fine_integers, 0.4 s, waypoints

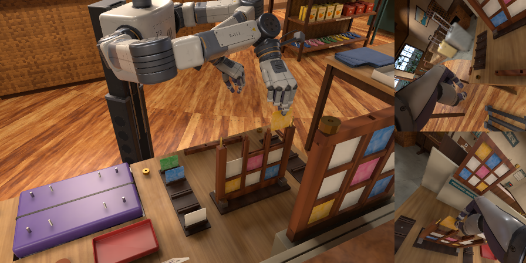R 628 -264 306, 10 -10 -99, 59 -80 14, 0, tips 15 41 124, 17 53 126, 6 45 63, -10 43 56, -22 42 50. L 420 26 182, 14 24 -96, -98 15 -11, 3, tips 15 -34 124, 16 -60 125, 7 -44 74, -10 -40 66, -21 -39 59. Base. Camera 663 -941 719, -32 73 -60, 93 38 -3
62753,-26431,30580,28665,9436,932,0,1549,4074,12388,1693,5253,12572,618,4458,6259,-992,4310,5563,-2193,4209,5047,41982,2586,18166,-18806,21676,1267,295,1524,-3390,12450,1589,-5998,12504,663,-4371,7436,-969,-4014,6594,-2110,-3890,5926,0,0,0

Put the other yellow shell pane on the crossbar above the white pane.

62643,-26692,25180,28665,9436,937,0,1738,5180,11985,1858,4116,12151,618,4458,6246,-1004,4335,5553,-2157,4211,5038,42057,2506,18161,-18807,21675,1266,370,1557,-3343,12446,1500,-6055,12498,661,-4373,7447,-971,-4018,6610,-2082,-3903,5853,0,0,2
